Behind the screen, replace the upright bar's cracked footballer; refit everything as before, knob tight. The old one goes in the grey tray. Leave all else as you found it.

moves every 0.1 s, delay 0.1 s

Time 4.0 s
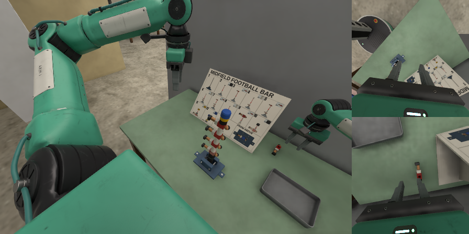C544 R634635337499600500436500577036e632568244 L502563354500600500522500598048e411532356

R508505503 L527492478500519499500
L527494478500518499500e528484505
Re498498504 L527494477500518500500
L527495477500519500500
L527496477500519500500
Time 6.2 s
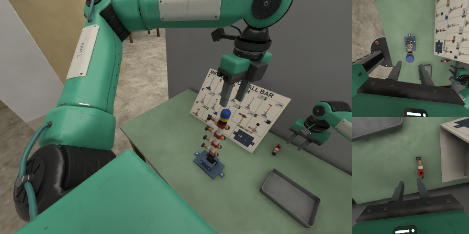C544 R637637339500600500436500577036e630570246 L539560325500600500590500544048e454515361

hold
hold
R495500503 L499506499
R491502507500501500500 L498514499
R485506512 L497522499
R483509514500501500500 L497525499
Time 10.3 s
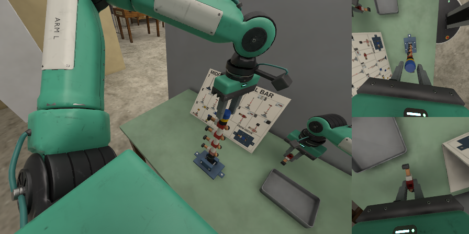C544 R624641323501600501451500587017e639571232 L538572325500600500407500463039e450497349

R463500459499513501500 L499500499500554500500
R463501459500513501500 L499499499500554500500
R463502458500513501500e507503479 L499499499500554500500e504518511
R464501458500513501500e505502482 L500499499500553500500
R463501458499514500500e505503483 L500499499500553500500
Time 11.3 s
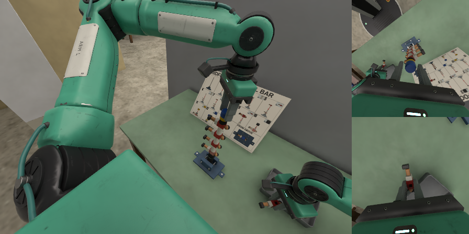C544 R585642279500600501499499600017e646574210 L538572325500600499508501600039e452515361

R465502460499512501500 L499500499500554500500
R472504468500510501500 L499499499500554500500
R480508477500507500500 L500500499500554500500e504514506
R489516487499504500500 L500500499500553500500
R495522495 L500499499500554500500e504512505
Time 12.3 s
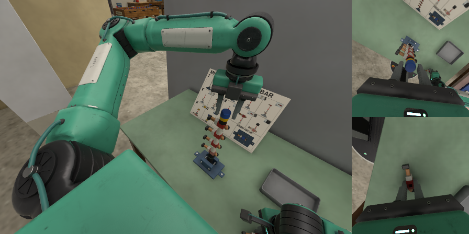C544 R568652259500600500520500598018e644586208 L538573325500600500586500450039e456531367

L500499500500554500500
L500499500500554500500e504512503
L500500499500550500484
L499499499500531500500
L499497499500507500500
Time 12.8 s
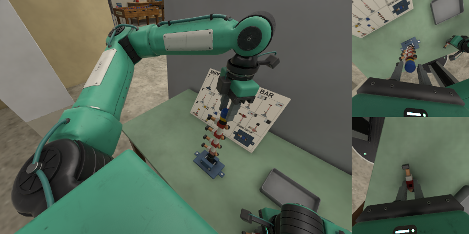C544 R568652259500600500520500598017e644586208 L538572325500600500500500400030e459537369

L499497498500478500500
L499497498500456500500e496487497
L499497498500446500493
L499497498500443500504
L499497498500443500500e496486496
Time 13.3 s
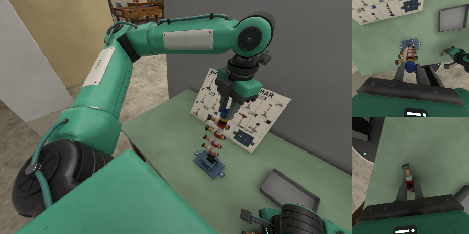C544 R568652259500600500520500598017e644586208 L538572325500600500556500417029e457533368

L499497498500443500500
L499497498500443500500e497485495
L499497498500443500500
L499497498500443500500e497486495
L499497498500443500500
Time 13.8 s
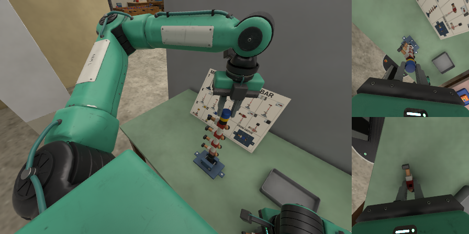C544 R568652259500600500520500598017e644586208 L538572325500600500600500507029e455525365

L499497498500443500500e497485494
L499497498500443500500
L499497498500443500500e497484493
L499497498500443500500
L499497498500443500500e498484492
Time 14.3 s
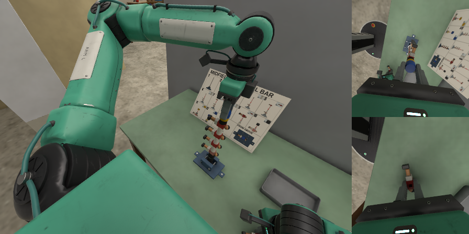C544 R568652259500600500520500598017e644586208 L538572325500600500543500590029e453518362

L499497498500444500500
L499497498500444500500e498483491
L499497498500443500500
L499497498500442500500e498482490
L499497498500443500500
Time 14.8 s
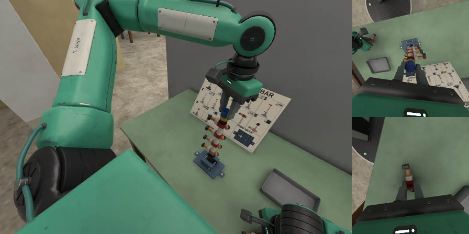C544 R568652259500600500520500598017e644586208 L538572325500600500453500588029e452511359

L499498498500443500500e499481488
L499498498500443500500
L499498498500443500500e499480486
L499498498500443500500
L499498498500443500500e501479484
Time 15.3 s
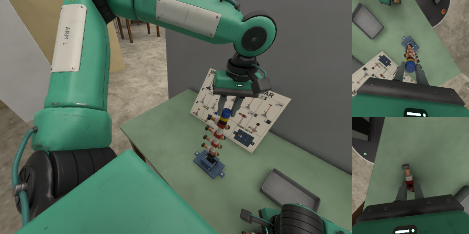C544 R568652259500600500520500598017e644586208 L538572325500600500400500504029e451501352

L499498498500443500500
L499498497500443500500e502478481
L499498498500447500500
L499498498500466500500
L499498498500487500500
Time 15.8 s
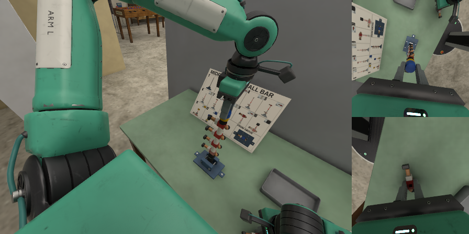C544 R568652259500600500520500598017e644586208 L538572326500600500445500416029e451490343

hold
hold
R500502499500500500518 L499498498500499500510
L499499498500503500500
L499499498500523500500e501508508
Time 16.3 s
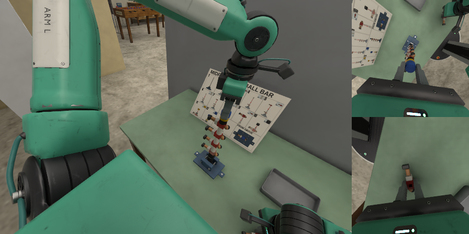C544 R568652259500600500520500598035e644586208 L538572325500600500454500411039e451489342

R499498500 L499500499500543500500
R499491500 L499500501500553500500e500521520
R499482501501500500510 L500500501499555500500
R499468502501501502500e505481500 L500499499499556500500e501521517
R499457504501503504500e506475498 L499500499500555499500
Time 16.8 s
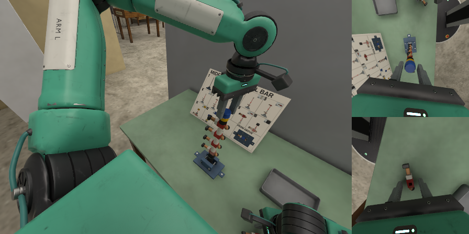C544 R568648259499600501520500598045e645582208 L538572325500600500403500475039e451500351

R498451509503506507500e506473494 L499499499500555499500
R496450514504507511500 L499499499500555500500
R496451517504508513500 L500500499500555500500e504518512
R497450519505509514500 L500500499500555500500
R497450519505509514500 L499499499501555500500
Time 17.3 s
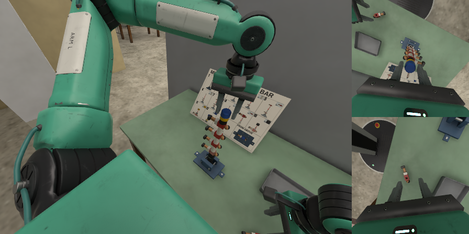C544 R567621267482598508532498595045e648570203 L538572325500600500430500571039e451510358

R497449520505509514500 L499500499500556500500e504516509
R496449520506509514500 L499500499500556500500
R497449520507510514500 L499499499500555500500
R497449520507510514500 L499499499500555500500e504515507
R497449521508509513500 L500500500500556500500
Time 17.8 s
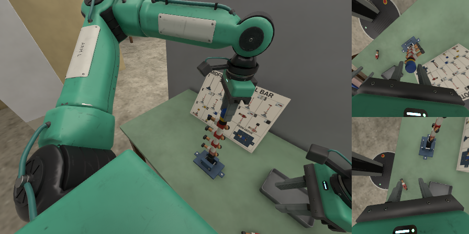C544 R565597276463590521547498588045e649564199 L538572325500600500516500599039e452517362

R498449520509509512500 L500500499500556500500e504513506
R498448521509509513500 L499500499500555499500
R498447521509509513500e500488499 L499499499501555499500e501509504
R498448521510510512500e500471491 L499499499501556500500
R499449520510510511500e498452482 L499499499500556500500
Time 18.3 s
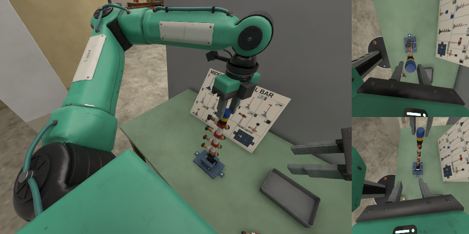C544 R564566289448573544563499578045e649554197 L538572325500600500597500526039e454524365

R499452518509508511500e494448482 L499499499500555500500
R499462514507506509500e493459486 L499500500500555500500
R500477508504504506500e495477491 L499500499500555500500
R500489504502502503500e498490496 L500500499500556500500
R499496501e499498500 L500499499500556499500e508518505
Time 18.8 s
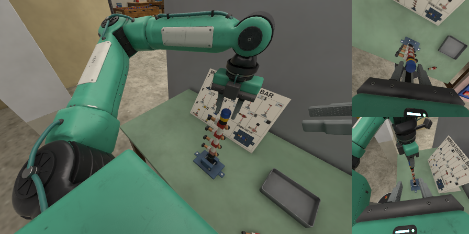C544 R565548296444559558572500569045e647536190 L538572325500600500578500438039e456530367

L500499499500555499500
L499500500500552500484
L499499499500532500500
L499497499500508500500
L499497499500479500500e498492498
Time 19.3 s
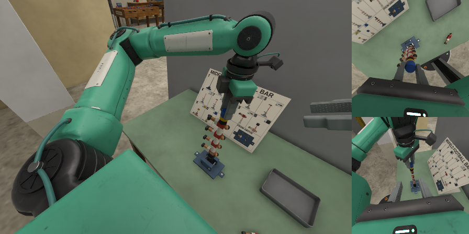C544 R564547297444559558572500569045e646535190 L538572325500600500499500400029e458538369

L499497499500455500493
L499497499500445500504e496485496
L499497499500445500500
L499497499500444500500
L499497499500444500500e497487496
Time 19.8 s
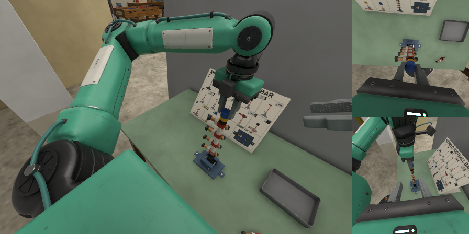C544 R564547297444559558572500569045e646535190 L538572325500600500575500433029e456531367

L499497499500444500500
L499497499500445500500e497486495
L499497499500445500500
L499497499500444500500e498485494
L499497499500444500500
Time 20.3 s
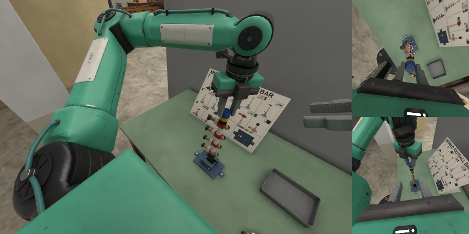C544 R564547297444559558572500569045e646535190 L538572325500600500595500531029e454523365

L499497499500444500500e498485494
L499498499500445500500
L499498499500444500500e498485493
L499498499500444500500
L499498499499445500500e498485492
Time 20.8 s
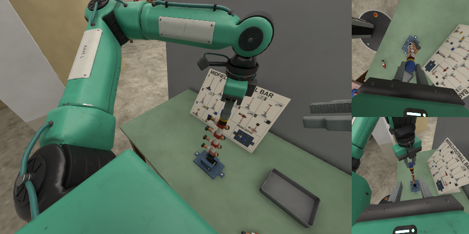C544 R564547297444559558572500569045e646536190 L538572325500600500530500595029e452517362

L499498498499445500500
L499498498499444500500e499484491
L499498498499444500500
L499498498500444500500e499484490
L499498498500444500500
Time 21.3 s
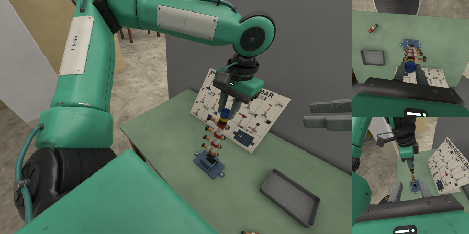C544 R564547297444559558572500569045e646536190 L538572325500600500425500567029e451507356

L499498498499445500500e499482488
L499498498499445500500
L499498498500444500500e501481486
L499498498500444500500
L499498498500444500500e502479483
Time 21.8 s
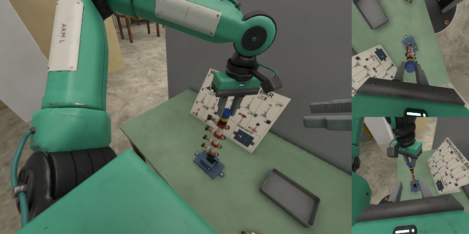C544 R564547297444559558572500569045e646535190 L538572325500600500405500469029e450497349

L499498498500445500500
L499498498500448501500e504480481
L499498498500467501500
hold
hold
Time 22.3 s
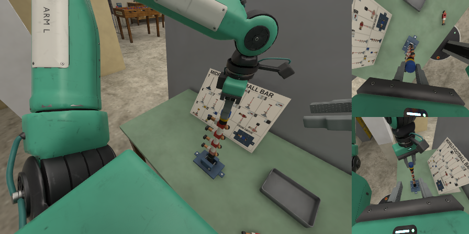C544 R564547297444559558572500569045e646535190 L538572326500600500457500410029e451488342

hold
hold
hold
R499500498
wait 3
L499499498500500500510
L499499498499504500500
L499499498499522500500
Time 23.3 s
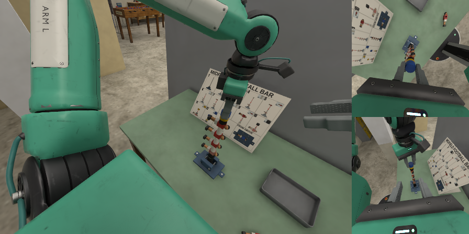C544 R564547297444559558572500569045e646536190 L538572325500600500457500410038e451489342

L499500500500541500500e501517517
L499500501500550500500
L499500500500552500500e501520517
L499500499500552500500
L499499499500552500500e502519515
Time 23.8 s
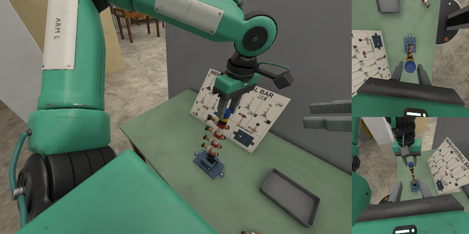C544 R565547297444559558572500569045e646536190 L538572325500600500405500468039e450499351

L500499499500552500500
L500499499500552500500e502518513
L499500500500552500500
L499499499500552500500e502516510
L499499499500552500500
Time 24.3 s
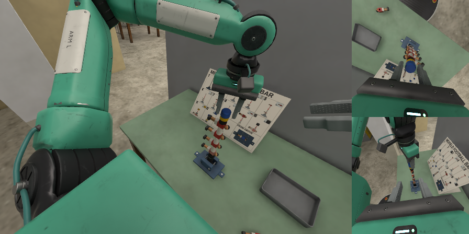C544 R564547297444559558572500569045e646536190 L538572325500600500421500561039e451508357

L499499499500552500500e503515509
L499500499500551500500
L500500499500552500500e504514508
L499500500500552500500
L499499500500552500500
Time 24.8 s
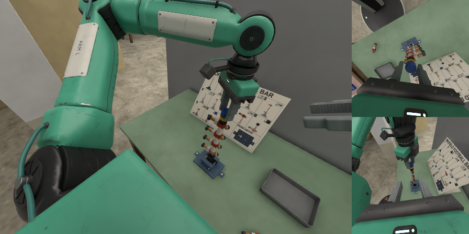C544 R564547297444559558572500569045e646536190 L538572325500600500506500600039e452516362

L499499499500552500500e504514507
L500499499500551500500
L500499499500551500500e504512505
L499500499500552500500
L499499499500552499500
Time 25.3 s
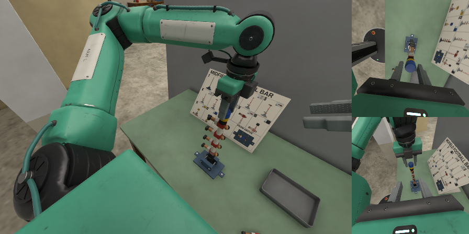C544 R564547297444559558572500569045e646536190 L538572325500600500586500551039e454524365

L499499499500552499500e504513505
L499500499500552500500
L499500499501552500500e505511504
L500500500500552500500
L499499499500552500500e504512504
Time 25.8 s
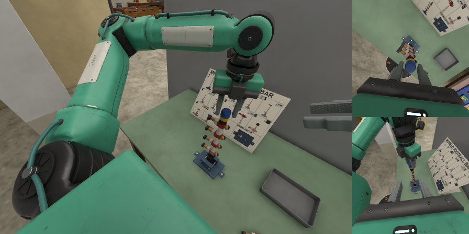C544 R564547297444559558572500569045e646536190 L538572325500600500590500457039e456531367

L499499499500552499500
L499499499500552499500e504512503
L499500499500552500500
L500499499500548500484
R499499499 L499498500500530500500e503505501
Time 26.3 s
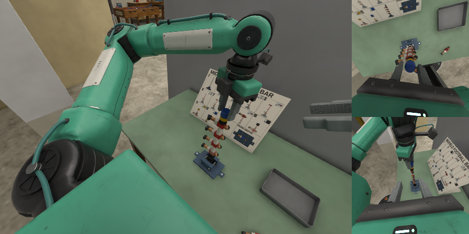C544 R564547297444559558572500569045e646536190 L538572325500600500515500401039e459537369

L499498500500507500500
L499498499500479500500
L499497499500456500500e497489497
L499498499500445500493
L499498499500444500504
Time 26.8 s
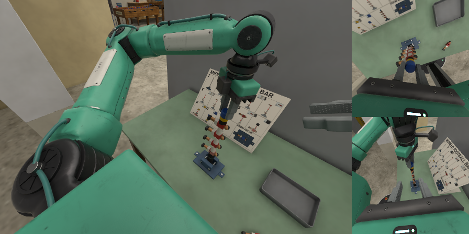C544 R564547297444559558572500569045e646536190 L538572325500600500540500408029e457534368

L499498499500444500500e496486496
L499498499500444500500
L499498498500444500500
L499498498500445500500e498486495
L499498498500445501500
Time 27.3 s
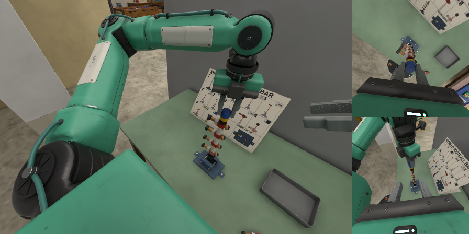C544 R564547297444559558572500569045e646535190 L538572325500600500599500490029e455527366

L499498498500444501500e498486495
L499498498500445500500
L499498498500444500500e498486494
L499498498500444501500
L499498498499444500500e498485493
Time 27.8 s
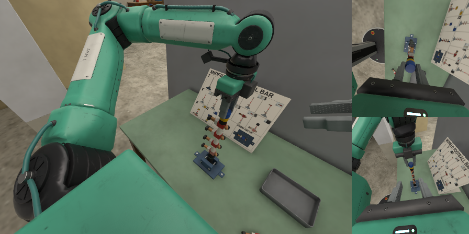C544 R564547297444559558572500569045e646536190 L538572325500600500559500581029e453519363

L499498498499444500500
L499498498500445500500e499484492
L499498499499445500500
L499498499499445500500e499484491
L499498499499445500500
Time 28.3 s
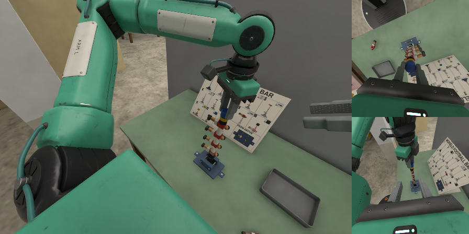C544 R564547297444559558572500569045e646536190 L538572325500600500460500592029e451510359

L499498499499444500500e499483489
L499498499500444500500
L499498499500444500500
L499498499500444500500e501482487
L499498499500445500500
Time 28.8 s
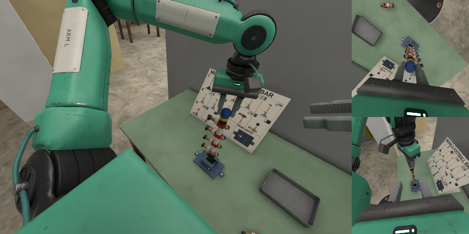C544 R564547297444559558572500569045e646536190 L538572325500600500401500511029e450501352

L499498499500445500500e501480485
L499498499500444500500
L499498499500444500500e503479481
L499498499500448500500
L499498499500467500500
